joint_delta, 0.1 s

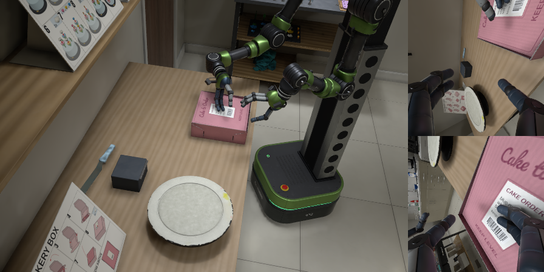R joints -15 23 62 89 -81 73, 579 124 126, 5 75 -66, 23 -65 -73, 74, tips 0 -46 145, 12 46 147, -12 45 146. L joints 18 -4 127 8 -105 -28, 537 294 223, 84 -17 -51, -50 15 -86, 79, tips 0 49 145, 12 -47 146, -12 -47 147. Torso joints 679. Base. Camera 1081 1442 1221, -22 -70 -68, -97 25 5

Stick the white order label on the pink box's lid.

R488471557496511528499i500500500m500500500 L530506493532495490501t500501500i500500500m500500500 B500500500
